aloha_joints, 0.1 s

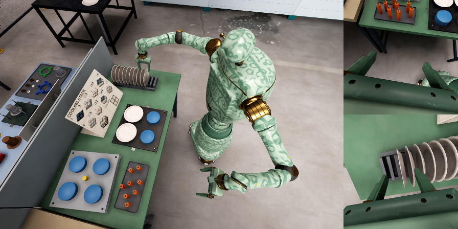R joints 66 65 -52 82 114 -110 -16, 515 -464 184, 11 8 -99, 90 -44 7, 62. L joints -21 64 42 120 108 -84 1, 420 446 240, 58 -27 -76, -53 -84 -11, 110. Torso joints 337. Base. Camera 574 502 1127, -13 -47 -87, -95 30 -2
[-0.374, 1.110, 0.730, 2.092, 1.881, -1.470, 0.021, 1.00, 1.155, 1.127, -0.915, 1.431, 1.998, -1.912, -0.284, 0.57, 0.337, 0.000, 0.000, 0.000]

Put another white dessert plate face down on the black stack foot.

[-0.374, 1.110, 0.730, 2.091, 1.882, -1.470, 0.021, 1.00, 1.204, 1.115, -0.935, 1.339, 2.074, -2.021, -0.269, 0.57, 0.337, 0.000, 0.000, 0.000]
